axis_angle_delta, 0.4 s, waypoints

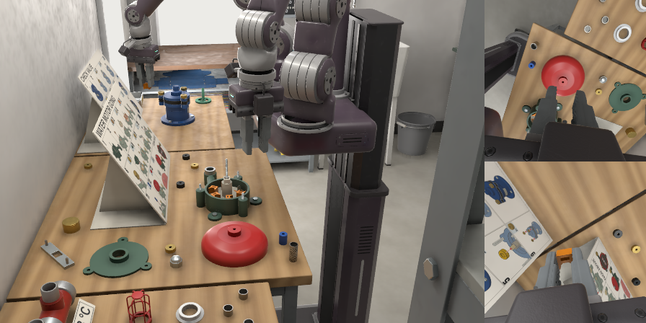R 459 -359 1095, -3 -9 -100, -93 38 0, 19. L 201 354 1162, 1 0 -100, 97 24 1, 23. Base. Camera 326 1224 1545, -10 -90 -43, -99 12 -1

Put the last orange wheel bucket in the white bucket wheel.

right position: 0.2 0.0 -0.1; rotation: 0.20 0.98 0.00 0.4; gripper: 0.0
left position: 0.2 0.0 0.0; rotation: -0.04 0.41 -0.91 0.9
base: -6.9 -1.4 0.1
